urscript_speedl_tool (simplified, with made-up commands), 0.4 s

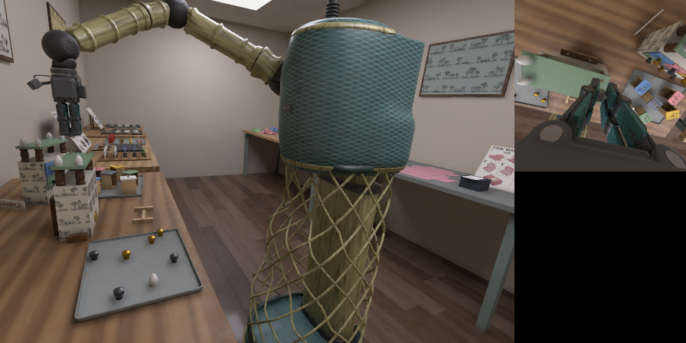R -562 110 818, 0 100 1, -41 -1 91, 13. Base. Camera 394, 2 25 97, 100 -6 0

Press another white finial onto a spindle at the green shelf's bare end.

speedl(in_tool([0.026, 0.025, 0.049, 0.00, -0.01, -0.01]), a=5)
rq_move(255)
set_base([0.000, 0.000, 0.000])
